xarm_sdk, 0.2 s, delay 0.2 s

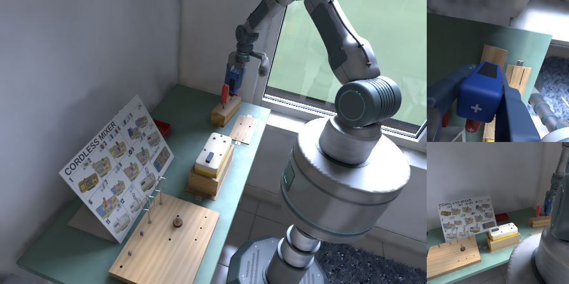R 415 -483 940, 1 1 -100, -96 27 0, 41. Base. Camera 351 767 1661, 8 -75 -66, -97 -20 10
arm.set_servo_cartesian([414.7, -482.6, 940.0, -179.7, 0.5, -105.5])
arm.set_gripper_position(387)
base.move(0.0, 0.0, 0.0)

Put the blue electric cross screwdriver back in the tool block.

arm.set_servo_cartesian([414.5, -482.8, 940.4, -179.8, 0.5, -105.5])
arm.set_gripper_position(549)
base.move(0.1, -0.1, 0.0)
